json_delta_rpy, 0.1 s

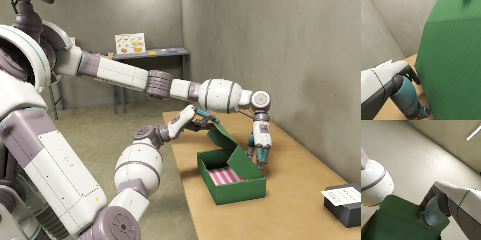R 646 -7 260, 94 1 -34, 33 -16 93, 0, tips 21 50 152, 26 66 155, 8 55 80. L 807 -5 68, -20 0 -98, 1 100 -1, 46, tips 21 -13 153, 21 -103 155, 9 -54 93. Base. Camera 385 -996 666, 13 93 -36, 99 -16 -5

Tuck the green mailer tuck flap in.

{"right": {"position": {"x": -1.1, "y": 0.2, "z": -3.7}, "rotation": {"roll": -0.1, "pitch": -3.8, "yaw": 0.0}}}
